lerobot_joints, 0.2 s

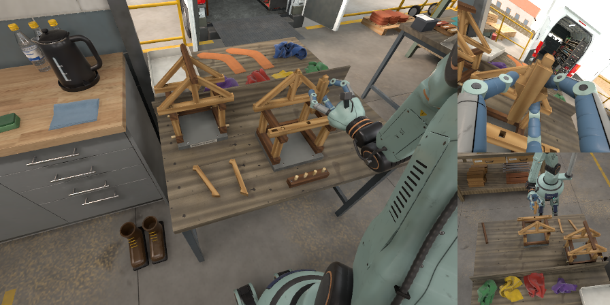R joints 46 22 134 131 81 -72, 470 -241 1131, 100 4 0, 4 -100 0, 38, tips 0 -33 147, 19 12 144, -21 14 145. Torso joints 283. Base. Head -17 53. Camera 43 188 1526, 58 -18 -80, -30 -96 0
{"j1.pos": 46.4, "j2.pos": 21.6, "j3.pos": 134.3, "j4.pos": 130.9, "j5.pos": 81.3, "j6.pos": -72.1, "grip.pos": 27, "thumb_x.pos": 0.0, "thumb_y.pos": -32.7, "thumb_z.pos": 147.1, "index_x.pos": 19.1, "index_y.pos": 11.8, "index_z.pos": 144.3, "middle_x.pos": -21.4, "middle_y.pos": 13.9, "middle_z.pos": 144.8, "t1.pos": 282.8, "forward.pos": 0.0, "left.pos": 0.0, "turn_left.pos": 0.0, "pan.pos": -17.2, "tilt.pos": 52.7}

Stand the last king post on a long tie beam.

{"j1.pos": 46.4, "j2.pos": 21.9, "j3.pos": 134.2, "j4.pos": 130.8, "j5.pos": 81.5, "j6.pos": -72.2, "grip.pos": 16, "thumb_x.pos": 0.0, "thumb_y.pos": -15.0, "thumb_z.pos": 141.0, "index_x.pos": 20.7, "index_y.pos": 2.3, "index_z.pos": 142.7, "middle_x.pos": -17.1, "middle_y.pos": 0.6, "middle_z.pos": 140.9, "t1.pos": 282.9, "forward.pos": 0.0, "left.pos": 0.0, "turn_left.pos": 0.0, "pan.pos": -17.1, "tilt.pos": 52.7}
